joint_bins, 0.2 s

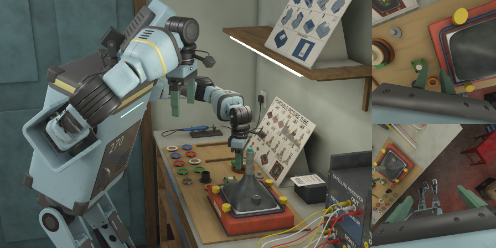R joints 148 37 -84 96 -56 113 -112, 403 -182 526, 0 0 -100, 0 -100 0, 110. L joints 89 62 -79 111 -102 86 49, 444 324 126, -1 0 -100, 2 -100 0, 29. Torso joints 451. Base. Camera 844 -1352 926, -33 88 -34, 94 34 -2

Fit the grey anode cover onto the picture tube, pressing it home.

128 128 128 128 128 128 128 255 124 133 127 107 127 118 75 67 128 128 128 128
